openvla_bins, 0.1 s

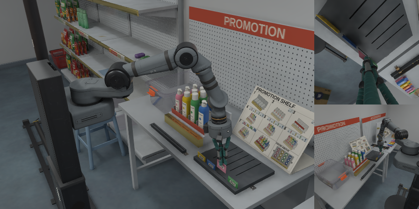R 295 258 1371, 14 94 32, 86 -28 43, 6. Base. Camera 944, -5 -89 -45

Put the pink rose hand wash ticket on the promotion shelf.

120 118 140 129 128 128 0 128 128 128
